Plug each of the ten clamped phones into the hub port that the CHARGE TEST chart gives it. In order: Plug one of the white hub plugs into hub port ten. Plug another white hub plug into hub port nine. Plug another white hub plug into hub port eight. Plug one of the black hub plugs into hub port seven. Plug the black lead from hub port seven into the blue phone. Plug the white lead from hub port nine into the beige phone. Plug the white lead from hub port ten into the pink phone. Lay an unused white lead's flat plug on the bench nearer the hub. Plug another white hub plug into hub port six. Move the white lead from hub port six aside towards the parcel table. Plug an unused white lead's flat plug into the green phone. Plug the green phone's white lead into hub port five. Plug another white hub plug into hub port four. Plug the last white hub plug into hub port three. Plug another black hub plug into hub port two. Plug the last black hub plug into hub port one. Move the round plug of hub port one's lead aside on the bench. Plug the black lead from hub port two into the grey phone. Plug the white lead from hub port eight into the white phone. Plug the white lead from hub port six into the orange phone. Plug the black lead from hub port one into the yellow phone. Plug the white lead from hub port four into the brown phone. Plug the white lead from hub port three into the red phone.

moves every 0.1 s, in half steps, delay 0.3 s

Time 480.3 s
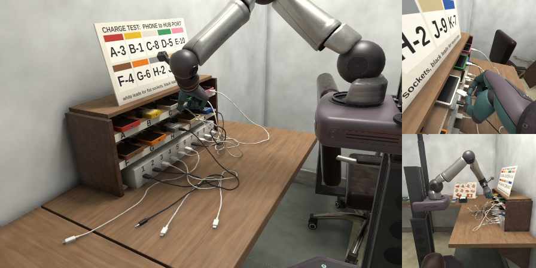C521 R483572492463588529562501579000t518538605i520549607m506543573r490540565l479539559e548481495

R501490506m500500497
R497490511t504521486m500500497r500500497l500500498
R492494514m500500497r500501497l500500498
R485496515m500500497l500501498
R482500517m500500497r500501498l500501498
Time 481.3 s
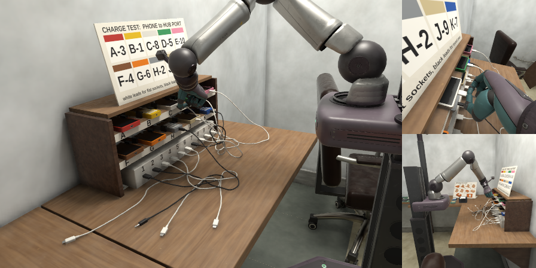C521 R482571493463588528562501579000t517540606i520550607m507544564r490541557l479540552e549481495

R488500511r500501499
hold
R499500503500500500500
hold
hold
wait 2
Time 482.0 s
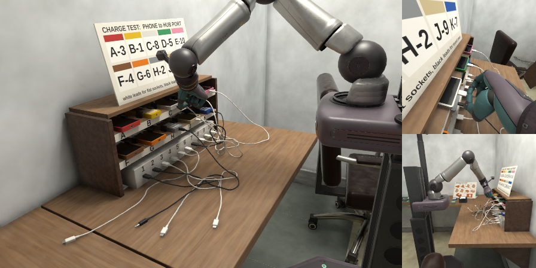C521 R482571493462588529561500579000t517540606i520550607m507545563r490543556l478542551e549480495

R503498501
hold
hold
hold
hold
hold
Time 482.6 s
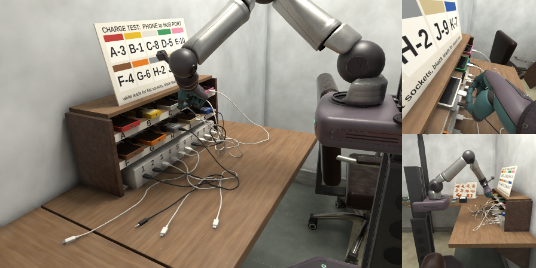C521 R483571493463588529561500579000t517540606i520550607m507545563r490543556l478542551e549480495

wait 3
Rt503517489i503486489m500499502r500500501l500499501
Rt501505496i500497496m500499507r500497503l501497503
Rt501495500i499508500m500499507r500498506l501498507
Rt501493501i499510501r500499509l501499507
Rt501492502i499510501r500500507
Rt500495501i499506501m500500502
Ri500501500m500500502l500500501
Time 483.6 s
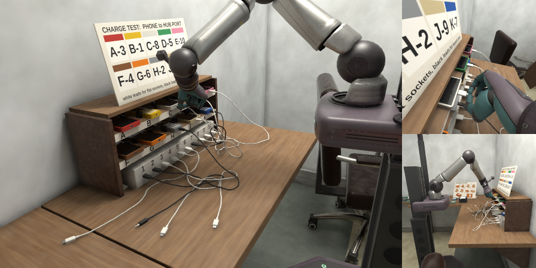C521 R482571493463588528561500579000t518537605i519556607m507544569r490540562l479539557e549480495

Rt500501500i500499500m500500504
R506492499t500501500m500500502
R508484493t500498500i500503500m500500502
R517476468501496502500t500497500
R526472438503492501500
R523478396502482499500
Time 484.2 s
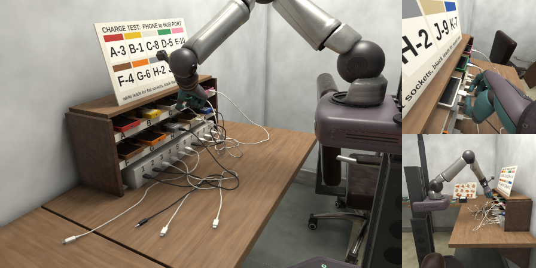C521 R483571493463588528561500579004t518533607i518561608m507544573r490540566l479539559e549479495

R510486367500472500500
R490498353500464500500
R477506349500458500500
R464512351500452500500e450528438
R455516356499450503500
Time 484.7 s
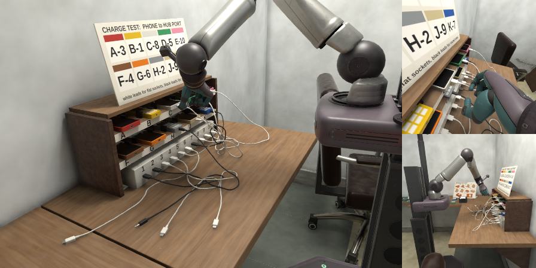C521 R486566474459588524551500586009t518530606i518564608m507544574r490540566l479539559e547476486

R447520361499448503500
R438524365499446503500
R426528372499444503500
R416532380499444503500
R406536390499446503500
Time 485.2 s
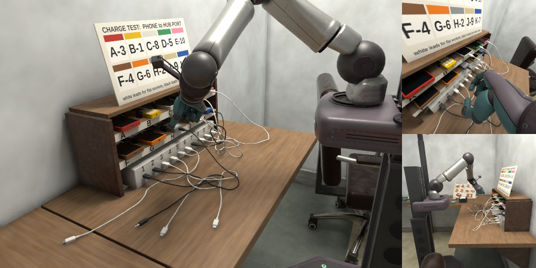C521 R474571438452588507513500599009t518530606i518564608m507544574r490540566l479539559e537483472

R397538399499446503500
R388544408499446503500
R384550417499446503500
R384564425499450503500
R389576431499452503500
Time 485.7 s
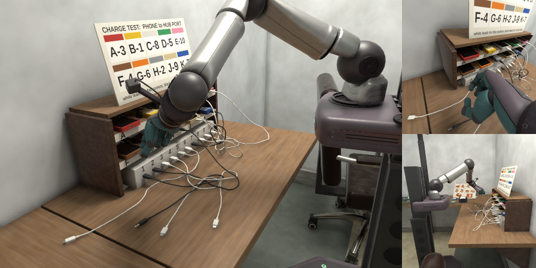C521 R453579412453587487472500596009t518530606i518564608m507544574r490540566l479539559e528495460

R402596442499456503500
R420608453497462504500
R442608468497472504500
R463596482499484503500
R482564492499492503500
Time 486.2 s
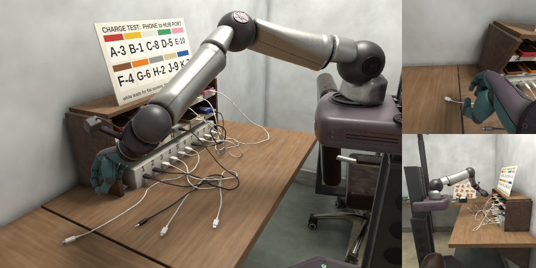C521 R431595397460587472443500582009t518530606i518564608m507544574r490540566l479539559e521516450

R494532501
hold
hold
hold
hold
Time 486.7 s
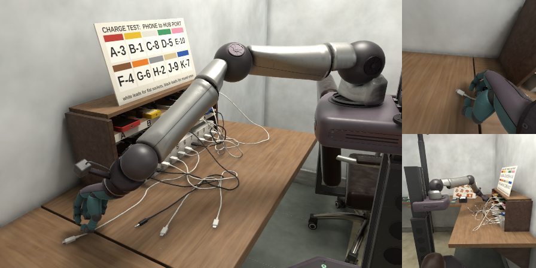C521 R425611393462587468435500576009t518530606i518564608m507544574r490540566l479539559e520527446

R503498501
R495504498500504500500
R476518493500512500500
R465532490500516500500
R471538489500514500500
R483532493
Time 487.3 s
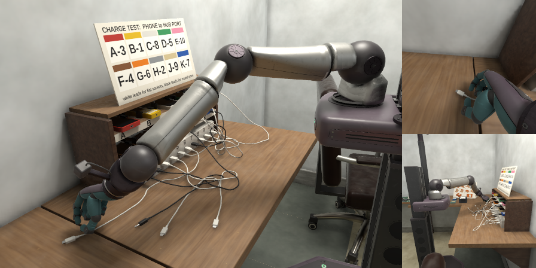C521 R423612393461587469437500577009t518530606i518564608m507544574r490540566l479539559e520530444

R495520498
R498512501
hold
hold
Ri499500500
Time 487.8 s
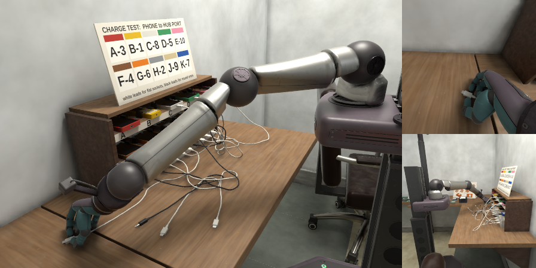C521 R418619391460587471442500581009t518530606i518564608m507544574r490540566l479539559e522541435

Rt500505500i500495500
hold
hold
Ri500495500
Rt499497500i500499500
Rt500500499i501497499m500500499r500500499
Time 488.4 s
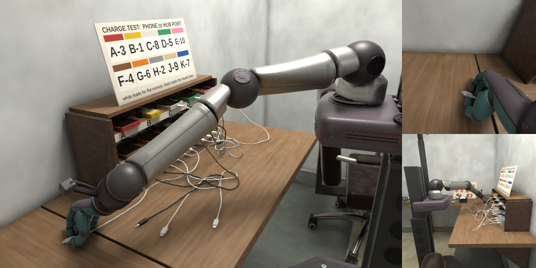C521 R418619391459587471442500581003t518534606i518560608m507544574r490540566l479539559e522541435

Rt500504497i501495497m500500497r500500497l500500497
Rt500507497i501494497l501500497
Rm500500497r500500497
Rt500508497i501492497m500500497r500500497l501501498
Rm500500497l500500498
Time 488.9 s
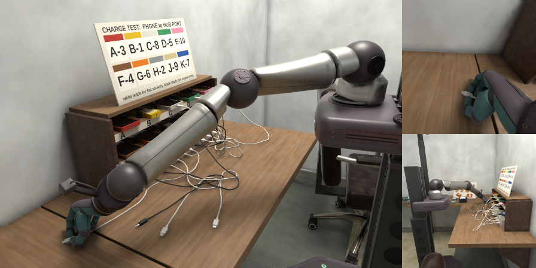C521 R418619391459587471442500581001t518534605i519558607m507544571r490540563l479539557e522542435

Rm500500497r500500497l500500498
Rm500500497r500500497l500500498
hold
R510488501t501508496m500500497r499501498l500501498
R524456507498506501500
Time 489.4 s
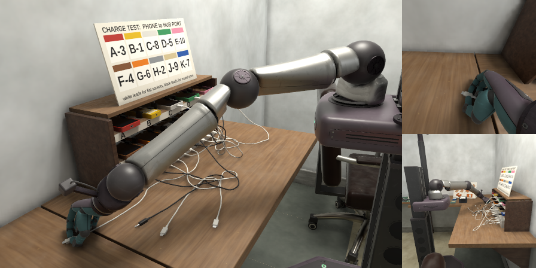C521 R418619392459587471442500581001t518534606i518558608m507544567r491540559l479540554e522541435

R543422515498514501500t501507497m500501498r500501498l500501498
R563400527500528500500t501506498i501494497m500501498r500501498
R580400538500540500500t501507497l500501499
R593412549499550498500i502493496r499502499e504414537
R602428558499556498500t501508496i502492495e505432534
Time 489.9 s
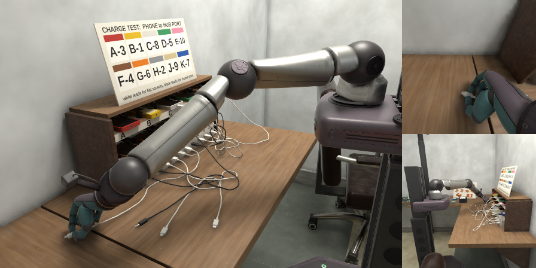C521 R422611393457586473446500584002t518534606i518558608m507544564r490541557l478541552e521529441

R605446568501558497500t501509496i502491495e506446531
R605458575502562499500
R601468584502564499500
R595476591502566499500
R589484597501564497500
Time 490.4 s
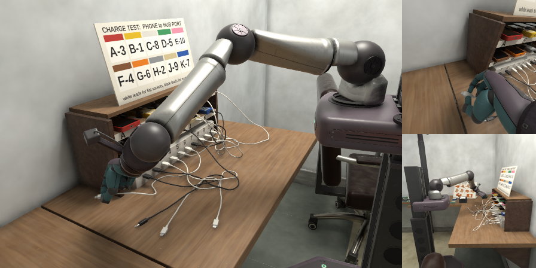C521 R442595405450586490481501598001t518535606i519558608m507545563r490543556l478542551e522513449

R585488602501564497500
R579492607499564498500
R575496612500562500500
R567500618502560499500
R552502624501556497500e515478556
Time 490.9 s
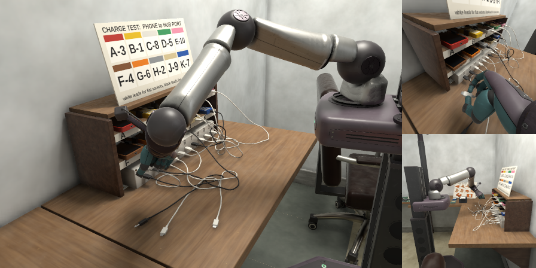C521 R462590426452586514529501596001t518535606i519558608m507545563r490543556l478542551e523507459

R532504630501552497500
R510504627499542498500
R488504611500526500500t501508497i500492496
R474502585t501505498i500494497
R475500550t501504499i500495498
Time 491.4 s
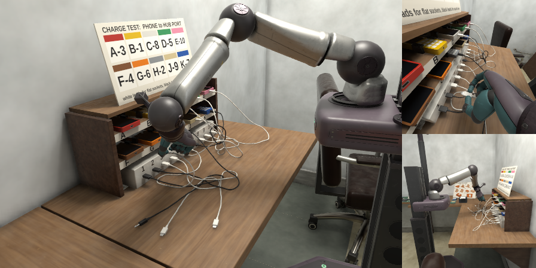C521 R473591454462587533566500575001t518535606i519558608m507545563r490543556l478542551e526503472

R482500526m500500501r500500501
R491498512l500500501
Rt500504498
R499498503
hold
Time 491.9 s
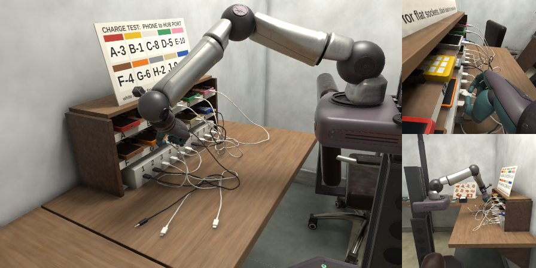C521 R468592468465587536572500570002t519534607i518557608m507545563r490543556l478542551e527505477

hold
hold
R505498504500486500500
R507498508503470501500
R507498512504460503500
R505496513504460503500
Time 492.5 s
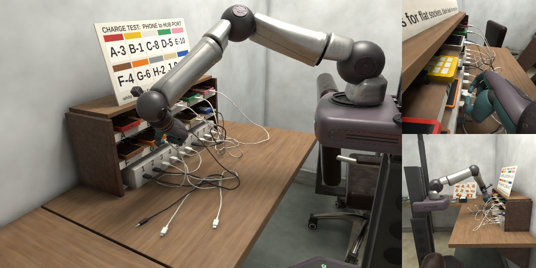C521 R468592468465587536571500570002t519534607i518557608m507545563r490543557l478542552e527504477

R501498511501472502500
R499498507
R497498504
hold
R499498503
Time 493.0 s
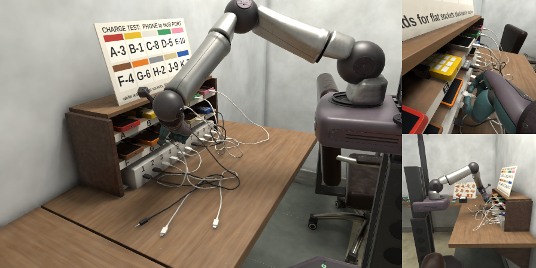C521 R468592470456586527552499586002t519534607i518557608m507545563r490543557l478542552e530499481

hold
hold
hold
Rt500505498i501495497m500500501l501499501
Rt501509496i502492495
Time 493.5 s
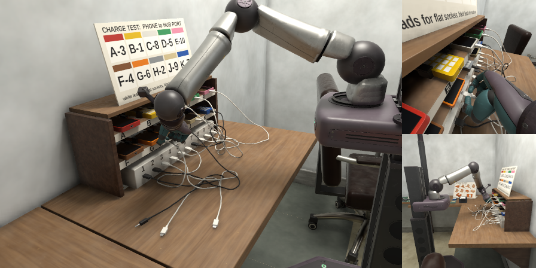C521 R467592471456586527551500586002t519534607i518557608m507545563r490543557l478542552e530499481

R501498502t501511495i502490494l501500500
R498498501m500500499
R496498502500502500500i502489493r500500499l500501499
R497498504500504500500
R496496505500504500500l500500499
R496496505500506500500t501513493i503487492
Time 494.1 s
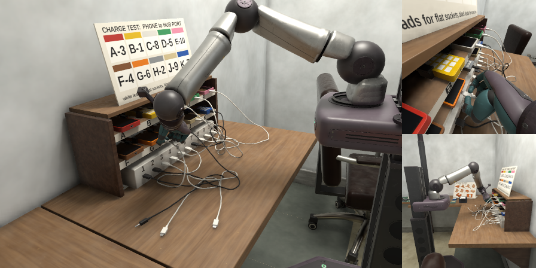C521 R466592471456586527551500586001t519535607i518557608m507545563r490543557l478542552e530499481

R496498505500506500500t501516491i503485490
R494498506500506500500t502518489i504484489
Rt502520488i504482488
R497498506t503521486i505480486
Rt503522486i505479485
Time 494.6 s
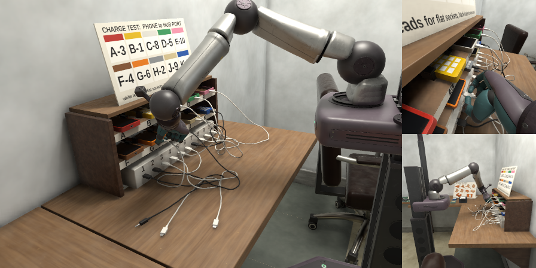C521 R466591471457586529555499583001t518535607i518557608m507545563r490543556l478542551e529500480

hold
hold
R495498507
R494498510
R492496511
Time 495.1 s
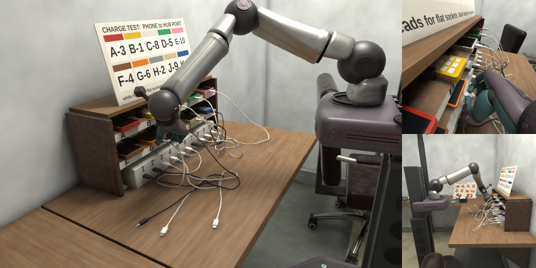C521 R466591471458586529555499583001t518535607i518557608m507545563r490543556l478542551e529501480

R492496511
hold
hold
hold
hold
hold
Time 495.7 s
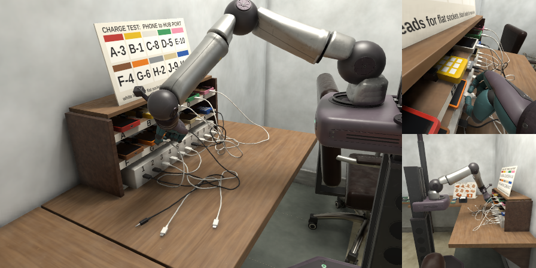C521 R465591472458586529555499583001t518535607i518557608m507545563r490543556l478542551e529501480

hold
Rt502514493i503488493
R500498504t500501499i500499499
R500498504t500498500i499502500
R504500500t501494501i495504500
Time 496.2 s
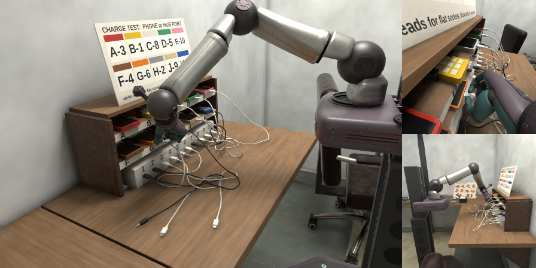C521 R465591472458586529555499583001t518535607i520557608m507545563r490543556l478542551e529501480

R519504489i498504500
R533506482t500497500i499504500m500500502r500499501l500499501
R528504485m500499505r500498504
R516502491m500500506r500499504l501498505
R506500499m500500506r500499507l501499503
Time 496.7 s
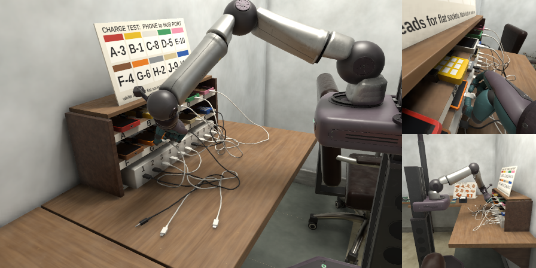C521 R467592471457586529555499583008t518530607i518562608m507545563r490543556l478542551e529500480

Rm499500506l501499503
Rr500499505l501499504
Rt500501499r500500502
R501500497m500500502r500500502l500500503
R499502494t500505500i501494500l500500502
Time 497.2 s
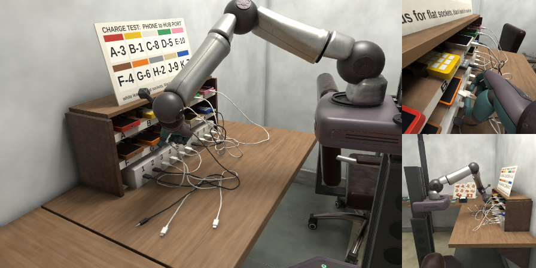C521 R468592470457586529555499583008t518530607i518563608m506544572r490540564l478540555e529500480

R499502494t500505500
Ri501494499
Ri500494499
Rt500501500i500495500
Rt500501500i500499500
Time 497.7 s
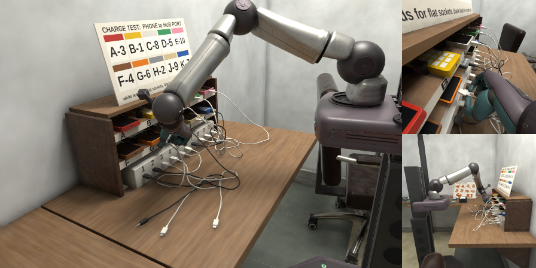C521 R468593469457586529555499583001t518535606i519558608m506544574r490540566l479539560e529501479

Rt500503500i500501500
Rt500504500i500501499
Rt500505499
hold
Rt500504499
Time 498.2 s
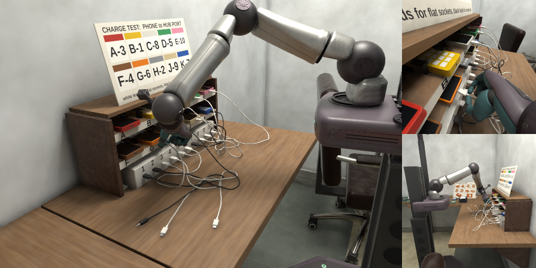C521 R468593469457586529555499583000t517537607i519557609m506544575r490540566l479539560e529501479

R502496504t500504500
R503494505
R504494507t501504499
R504496507t501505499
R499496510
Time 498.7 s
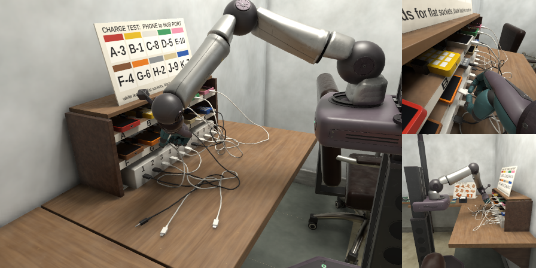C521 R468593469457586529555499583000t516541607i518558609m506544575r490540566l479539560e529500479

R492498514
R488498516t502500500
R486500517t504507495i502490494m500500498r500500498l500501499
R487500514t507515490i504482489m500500497r500500497l501500497
R488502511t508520485i505478484
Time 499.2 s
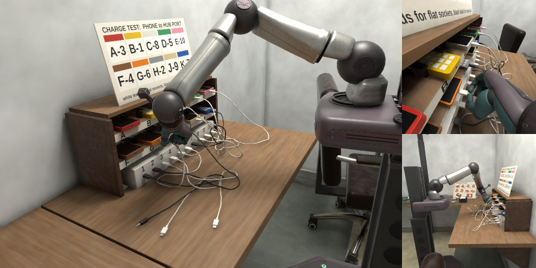C521 R468592470458586529555499583000t514544606i518559609m506544575r490540566l479539560e529500480

Rt507517489i505480486m500500497r500500497l501501497
Rm500500497r500500497l501500497
Rm500500497
Rm500500497r500500497l500500498
Rt507516488i504480486m500500497l500500498
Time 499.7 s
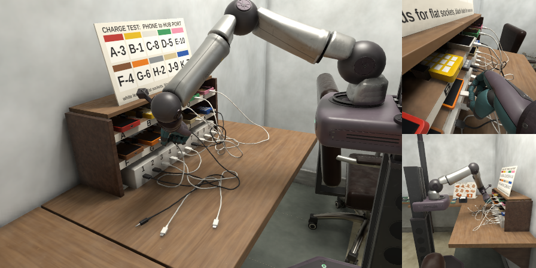C521 R467593471458586529556499583000t514547603i519557607m506544571r490540563l479540556e529501480

R495496503i504480487
R500496500t506509493i503485491m500500501r500500501l501500500
R505496497t504496499i501495497m500499505r500501503l500500503
R508490493t502487503i499503500m500499507r500500504
R509484491t502487503r500499503
R514480488t503485504i498508501r500499503l500500502
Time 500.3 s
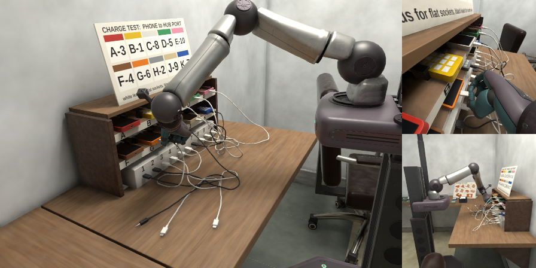C521 R467593471457586529556499583000t514547604i519556607m506544567r490540560l479539554e529501480

R516482487t503488502i499505501r500500502
R515488490t502495500l500500502
Rt500501499r500501501l500500502
Rr500500501
Rt499503500
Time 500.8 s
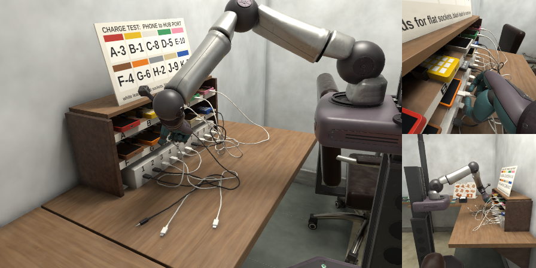C521 R470590469457586529555499583010t518528607i518563608m506543574r490540565l479539558e530498480

R503498501
Rt499500500
R498504505t500499500
R494512510
R493514513
R496510509
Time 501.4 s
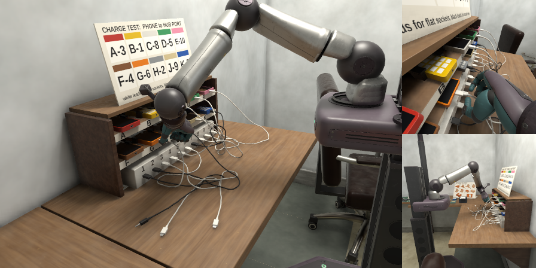C521 R470590469457586529555499583006t517531607i518563608m506543574r490540566l478539559e530498480

R498504505
R501502502
hold
Rt500505500i501495500
hold
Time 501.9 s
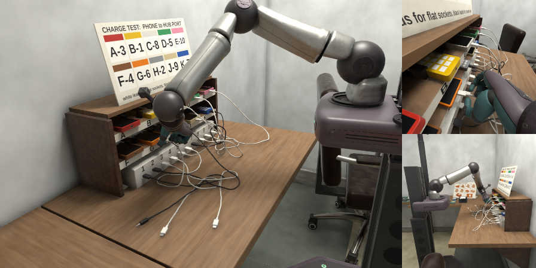C521 R468592470457586529555499583007t517531607i518563608m506543574r490540566l478539559e530500480

Ri501495500
Rt500502500i500495500
Rt500501500i500495500
Rt500497500i500495500
Rt500500499i500497499
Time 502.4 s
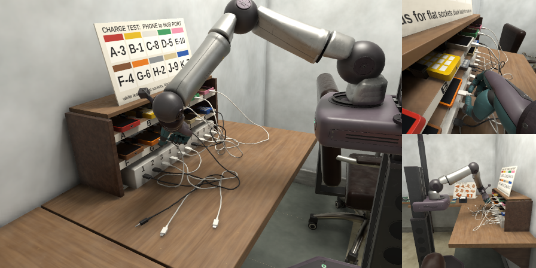C521 R468592470457586529555499583000t517535607i519558608m506543574r490540566l478539559e529500480

Rt501509495i502491494m500501498r500501498l501500499
Rt502517490i503485489m500500497r500500497l501500497
Rt503522486i504481485m500500497
Rt503519488i504484488m500500497r500500497
R500498500t502518490i503485490m500500497r500500497l500500498
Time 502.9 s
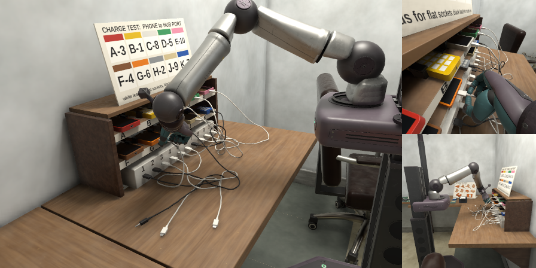C521 R468592470457586529555499583000t518539604i520549605m506544572r490540564l479539558e529500480

R497498499t501514493i502488493m500500497l501501498
R494498501t501510495i502491495m500500497r500500497l501501498
R492498507t501511494i502489494m500500497l500501498
R490498510t502514492i503487492m500500497r500501497l500500498
R487498514t502516490i503486490m500500497l500500498
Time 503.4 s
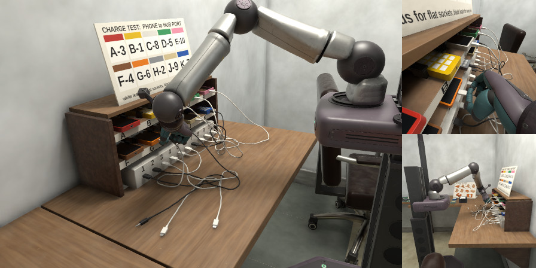C521 R468592470457586529555499583000t518540605i520549606m507543568r491540561l479540555e529500479

Rt503518489i504484489m500501498l500501498
R489498513t503519487i504482487m500501498r499501498
Rt503520486i504482486m500501499
Rr499501499l500501499
Rr500502499
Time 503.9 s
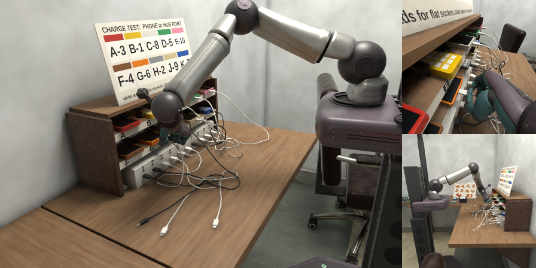C521 R468592470458586529555499583000t517540605i520549606m507544564r491541557l479541552e529500479

hold
hold
R501500502500500500500
hold
hold
hold
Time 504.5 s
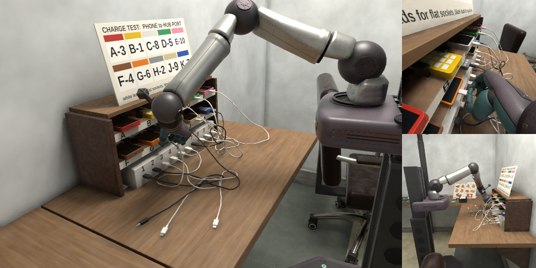C521 R468593470457586529555499583000t517540605i520549606m507545563r490543556l478542551e529500479

hold
R503498501
hold
hold
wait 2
Rt503515490i503487490m500500502r500499502l500499501
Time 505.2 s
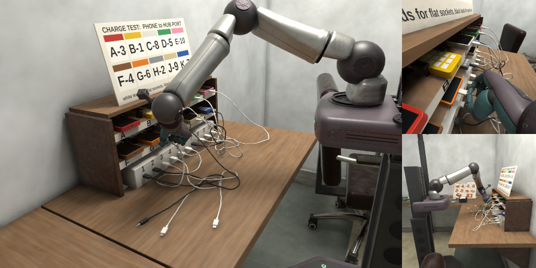C521 R468593470458586529555499583000t517540605i520549606m507545563r490543556l478542551e529500479

Rt501504497i500499498m500499507r500499504l501499503
Rt500494501i498510501m500499506r500497507l501497506
Rt500492502i498512502m500499508r500499505l500498505
Rt500491502i498512502l500499503
Rm499500505r500500502l500500502
Rt500499500i500501500r500500502
R503498501i500498500l500500502
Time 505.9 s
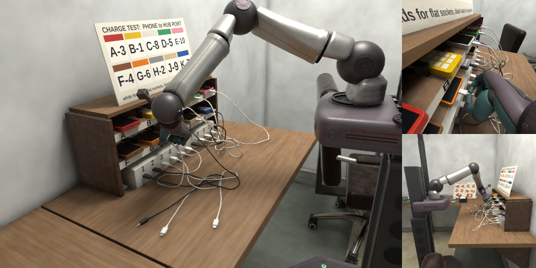C521 R468593469458586529555499583003t517534607i518560608m507543572r490541562l478539556e529500479

R504490500t500502500r500500502
R507482496t500499500i500500499l500500502
R519470476499494503500
R530462450499484503500i500501500r500500501
R531460419498468501500
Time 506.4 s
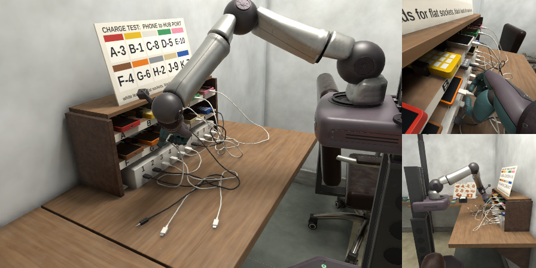C521 R468592469458586529555499583004t517533607i518561608m506543574r490541565l478539559e529499479

R524466398499450498500
R512480389499438498500
R501492385500430500500
R494502389500428500500
R489506392500426500500
